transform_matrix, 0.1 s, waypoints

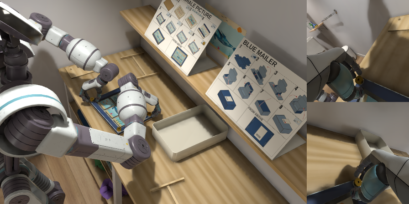R 665 118 54, 0 0 -100, 80 -60 0, 34, tips 23 30 154, 34 84 154, 9 84 154. L 427 372 53, 0 -1 -100, 84 -55 0, 35, tips 17 -29 153, 34 -84 155, 9 -84 154. Base. Camera -25 -972 1342, 40 61 -68, 86 -51 5
right matrix: 0.604 0.797 -0.001 0.665 0.797 -0.604 -0.004 0.118 -0.004 0.001 -1.000 0.054; gripper: 0.034; thumb: 0.023 0.030 0.154; index: 0.034 0.084 0.154; middle: 0.009 0.084 0.154
left matrix: 0.550 0.835 -0.001 0.427 0.835 -0.550 -0.005 0.372 -0.005 0.002 -1.000 0.053; gripper: 0.035; thumb: 0.017 -0.029 0.153; index: 0.034 -0.084 0.155; middle: 0.009 -0.084 0.154
base: 0.000 0.000 0.000

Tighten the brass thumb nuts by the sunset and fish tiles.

right matrix: 0.598 0.801 0.003 0.666 0.801 -0.598 -0.009 0.118 -0.006 0.008 -1.000 0.051; gripper: 0.032; thumb: 0.023 0.031 0.154
left matrix: 0.546 0.838 -0.008 0.427 0.838 -0.546 0.000 0.373 -0.004 -0.006 -1.000 0.051; gripper: 0.032; thumb: 0.020 -0.031 0.154
